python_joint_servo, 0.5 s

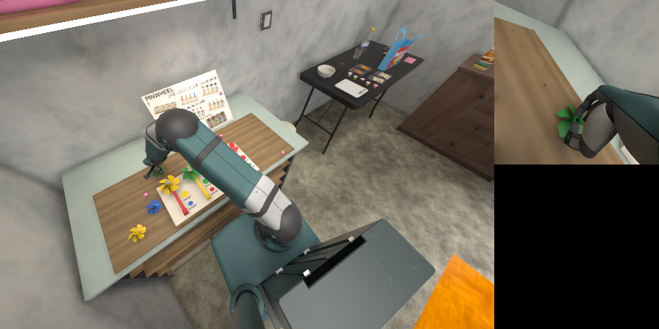R joints -29 51 92 0 0, 616 324 14, 0 0 -100, 88 48 0, 4, tips 18 32 106, 18 59 107, 6 43 72. Torso joints 613. Base. Camera 1 138 751, 48 -27 -84, -49 -87 0
arm.servo_j([-0.504, 0.885, 1.608, 0.005, 0.002])
arm.gripper.move(0.004)
arm.move_thumb(0.018, 0.032, 0.106)
arm.move_index(0.018, 0.059, 0.107)
arm.move_middle(0.006, 0.043, 0.072)
torso.move(0.613)
base.move(0.000, 0.000, 0.000)

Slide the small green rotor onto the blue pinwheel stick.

arm.servo_j([-0.505, 0.836, 1.620, 0.042, 0.003])
arm.gripper.move(0.000)
arm.move_thumb(0.018, 0.037, 0.104)
arm.move_index(0.019, 0.053, 0.104)
arm.move_middle(0.007, 0.043, 0.066)
